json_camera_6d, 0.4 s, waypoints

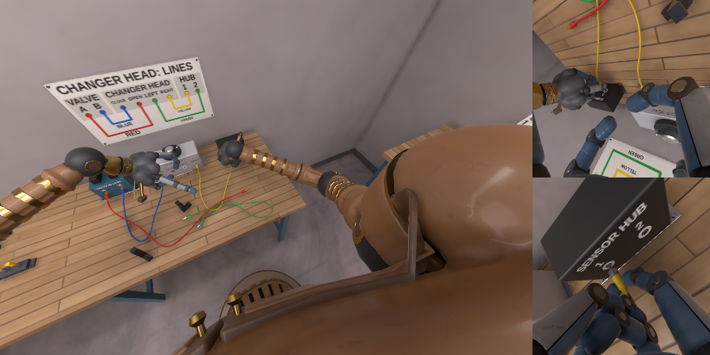R -210 -116 1008, -28 -1 96, 35 93 11, 0, tips 0 28 137, 14 1 181, 0 -24 92, -13 0 180. L -383 -23 747, 39 7 92, -50 85 15, 25, tips 0 22 163, 146 0 158, 0 -23 163, -145 0 159. Base. Camera 808, 0 -58 -81
{"right": {"position": [-0.210, -0.116, 1.008], "rotation": [0.896, -0.363, 0.257, 0.347, 0.932, 0.107], "gripper": 0.000, "thumb": [0.000, 0.028, 0.137], "index": [0.014, 0.001, 0.181], "middle": [0.000, -0.024, 0.092], "ring": [-0.013, 0.000, 0.180]}, "left": {"position": [-0.383, -0.023, 0.747], "rotation": [0.774, 0.516, -0.367, -0.500, 0.853, 0.147], "gripper": 0.025, "thumb": [0.000, 0.022, 0.163], "index": [0.146, 0.000, 0.158], "middle": [0.000, -0.023, 0.163], "ring": [-0.145, 0.000, 0.159]}, "base": [0.000, 0.000, 0.000]}

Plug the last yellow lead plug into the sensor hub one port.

{"right": {"position": [-0.212, -0.121, 1.011], "rotation": [0.899, -0.357, 0.252, 0.341, 0.934, 0.104], "gripper": 0.000, "thumb": [0.000, 0.034, 0.123], "index": [0.003, 0.000, 0.175], "middle": [0.000, -0.022, 0.103], "ring": [-0.002, 0.000, 0.174]}, "left": {"position": [-0.383, -0.023, 0.747], "rotation": [0.774, 0.516, -0.367, -0.500, 0.853, 0.147], "gripper": 0.026, "thumb": [0.000, 0.022, 0.163], "index": [0.145, 0.000, 0.158], "middle": [0.000, -0.023, 0.163], "ring": [-0.147, 0.000, 0.157]}, "base": [0.000, 0.000, 0.000]}
